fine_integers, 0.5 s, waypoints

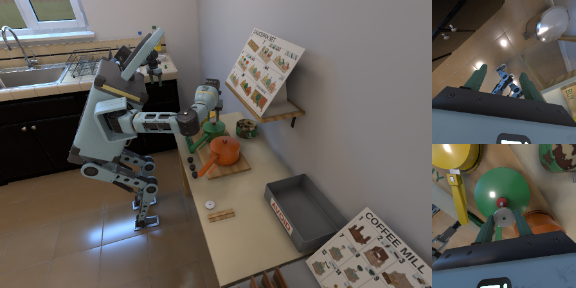R 560 -175 915, 0 0 -100, 86 -50 0, 43. L 300 424 935, -1 0 -100, 66 -75 -1, 70. Base. Camera 230 -1246 1602, 24 75 -62, 95 -31 -1
55983,-17517,91501,27217,15622,-17,4257,29953,42424,93505,-29308,-11094,126,7027,0,0,0

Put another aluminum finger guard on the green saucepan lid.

56732,-16454,91262,27211,15625,-19,3259,29960,42431,93497,-29308,-11093,129,7027,-6,-1,0
